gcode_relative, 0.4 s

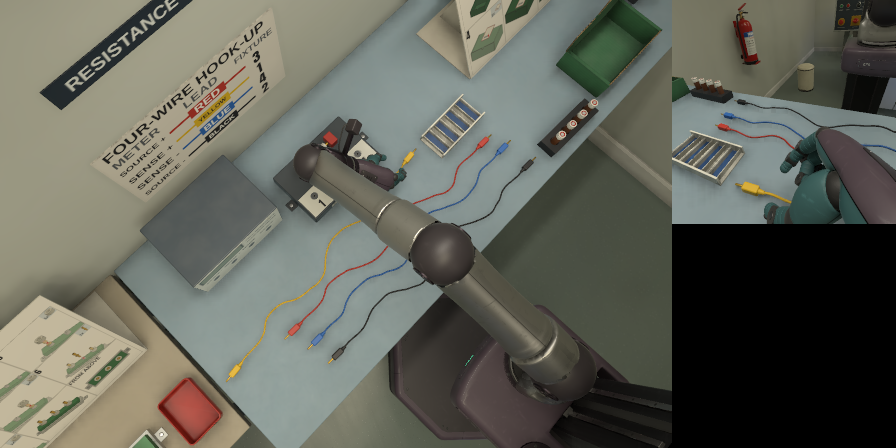R 577 -124 79, 7 -65 -75, -99 -11 0, 23, tips 15 20 125, 15 73 126, 6 43 75, -10 40 66, -22 39 60. Base. Camera 406 242 1160, 15 -16 -98, -72 -69 0

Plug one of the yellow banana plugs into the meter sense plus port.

G91 G1 X-1.3 Y-7.0 Z-5.7 A0.0 B0.0 C0.0 S23.4
